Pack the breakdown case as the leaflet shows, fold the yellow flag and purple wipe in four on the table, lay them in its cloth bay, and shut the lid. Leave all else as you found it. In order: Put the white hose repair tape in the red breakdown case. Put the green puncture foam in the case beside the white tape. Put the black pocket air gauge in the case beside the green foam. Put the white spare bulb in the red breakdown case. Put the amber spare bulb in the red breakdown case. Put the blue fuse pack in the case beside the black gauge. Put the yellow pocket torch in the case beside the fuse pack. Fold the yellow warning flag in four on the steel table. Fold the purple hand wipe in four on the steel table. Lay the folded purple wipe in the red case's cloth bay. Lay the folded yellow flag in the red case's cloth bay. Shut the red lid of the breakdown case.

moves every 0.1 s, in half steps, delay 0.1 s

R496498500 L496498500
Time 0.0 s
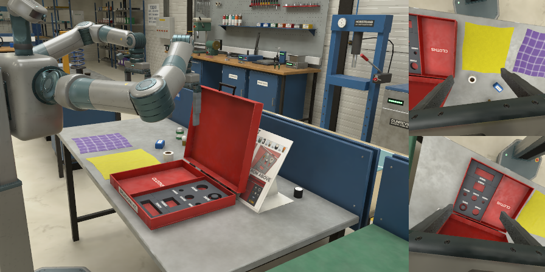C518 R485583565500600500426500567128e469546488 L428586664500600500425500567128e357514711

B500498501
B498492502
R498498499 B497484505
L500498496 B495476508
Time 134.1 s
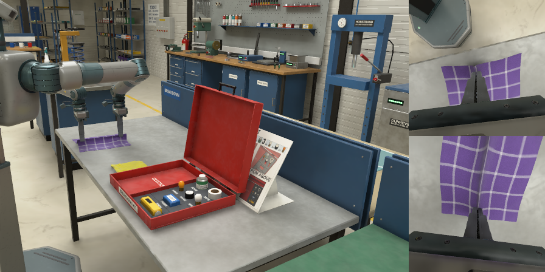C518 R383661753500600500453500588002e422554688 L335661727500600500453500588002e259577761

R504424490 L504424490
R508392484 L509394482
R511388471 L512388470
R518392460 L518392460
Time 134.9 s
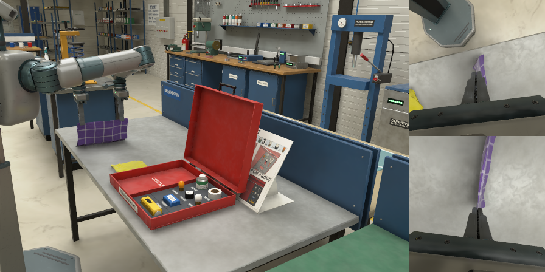C518 R389633743500600501453499588002e431538676 L341633717500600500453500588002e267561761

R482502524 L482504524
R460536567 L459536569
R449548589 L449548589
R447550592 L447550592
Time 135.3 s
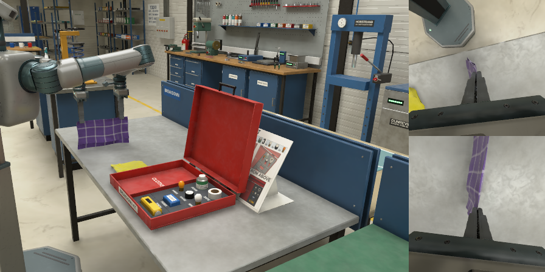C518 R387633747500600500453500588002e430537677 L339633721500600500453500588002e266560761

R448548590 L448548590
R449548589 L448548590
R448550590 L449550593
R451556585 L450556587
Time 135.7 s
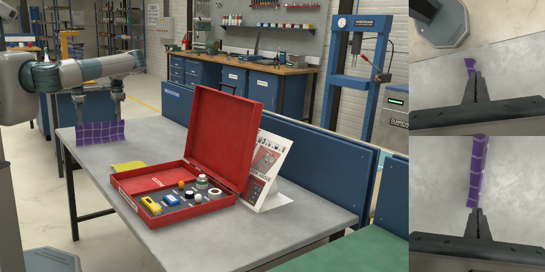C518 R378641762500600499453501588002e419544691 L330641736500600499453501588002e252564764

R457562577 L456562578
R464568565e423560556 L463568564
R469572554 L469572554
R473574547 L473574547
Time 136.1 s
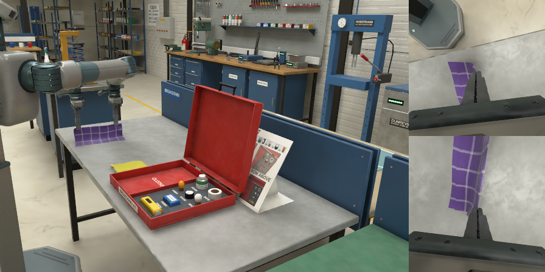C518 R371652775500600499453501588002e406553701 L323652749500600499453501588002e242569765

R476572542 L476572542
R485552528 L484552530
hold
R498506503
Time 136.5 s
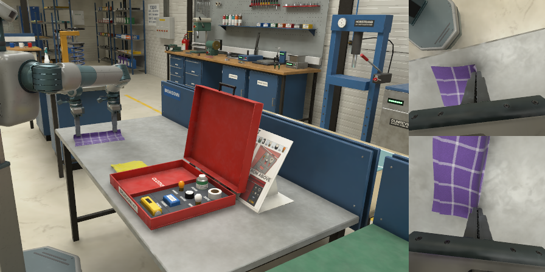C518 R368663782500600499453501588002e396563707 L320663756500600499453501588002e237576764

hold
hold
hold
hold
hold
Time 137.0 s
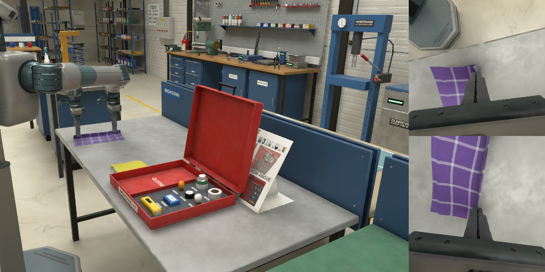C518 R368664782500600500453500588002e395564707 L320663756500600500453500588002e237576764

R502496497
L502498497
hold
L501498498
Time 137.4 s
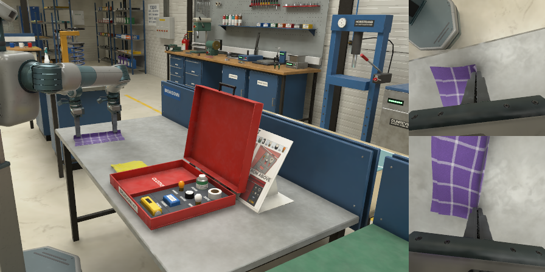C518 R368663782500600500453500588002e395564707 L320663756500600500453500588002e237576764

hold
hold
R499498497500500500526 L499498497500500500526
hold
hold
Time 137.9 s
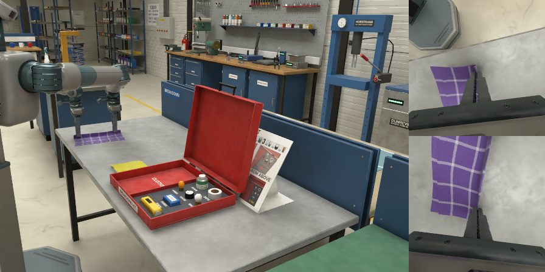C518 R368663782500600500453500588007e395564707 L320663756500600500453500588020e237576764

hold
R497486505
R487464520
R483442523501494498500
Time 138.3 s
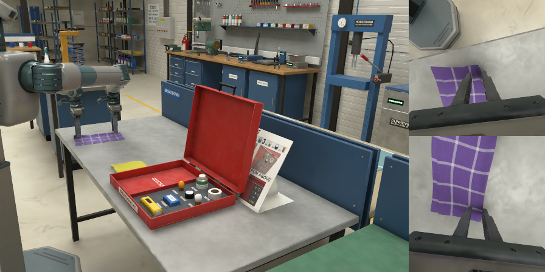C518 R368663782500600500453500588028e395564707 L320663756500600500453500588028e237576764

R484428507503486499500
R487436480506468499506
R489456450508446498500
R489480432512428496504
